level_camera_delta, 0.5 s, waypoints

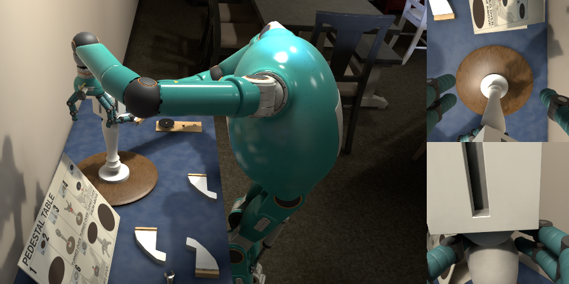R -298 801 1285, -59 -1 -80, -80 3 59, 42, tips 0 -34 145, 12 26 146, -12 25 146. L -317 717 1136, -1 100 -1, -99 -1 12, 90, tips 0 54 145, 12 -53 147, -12 -53 147. Base. Camera 1059, 4 56 82, 100 -7 0

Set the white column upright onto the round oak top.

R500506500500500500485t500525493i500481494m500482494 L500500500t500500501i500499500m500500500 B500500500
